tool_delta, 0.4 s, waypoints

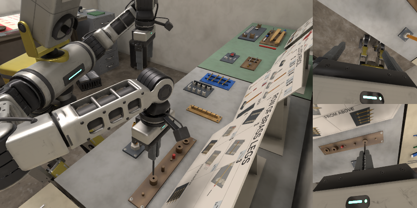R 3 431 370, 0 100 0, -57 0 -82, 4. L -36 343 759, 0 100 0, -28 0 -96, 110. Base. Camera 562, 1 59 81, 100 -2 0

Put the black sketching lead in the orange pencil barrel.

R419453420500500500496 L500500500 B500500500
